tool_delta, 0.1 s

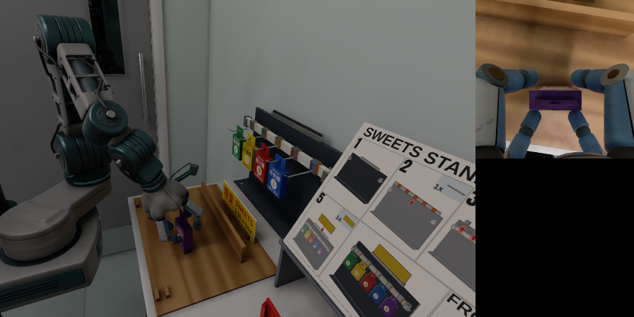R -115 479 569, 33 92 22, -15 29 -95, 62, tips 0 -41 158, 41 0 158, 0 40 157, -41 0 158. Base. Camera 1400, 3 43 90, 100 -7 0

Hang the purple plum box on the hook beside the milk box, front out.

R499501501500500500501t500501500i500500500m500500500r500500500 B500500500
